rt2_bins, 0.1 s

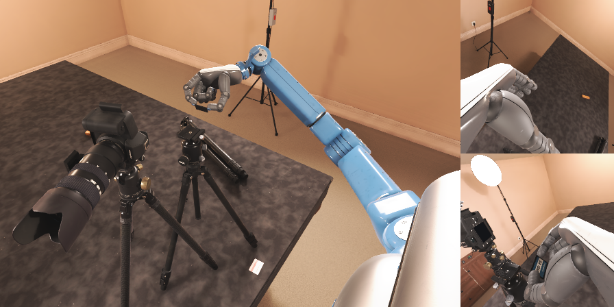R 770 -427 1442, -19 82 -54, 94 31 14, 20, tips 24 38 155, 25 95 156, 9 64 89, -15 61 79, -31 60 72. L 812 248 1698, 31 -77 -56, -72 -58 39, 136, tips 21 15 175, 30 -148 177, 6 -149 178, -18 -150 173, -40 -147 146. Camera 202 214 1980, 43 -62 -65, -81 -58 1

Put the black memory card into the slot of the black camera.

0 130 139 144 137 130 129 245 128 128 128 128 128 128 128 128 128 128 128 128 128 128 128 128 128 128 128 128 128 0 128 128 128 128 128 128 128 128 128 128 128 128 128 128 128
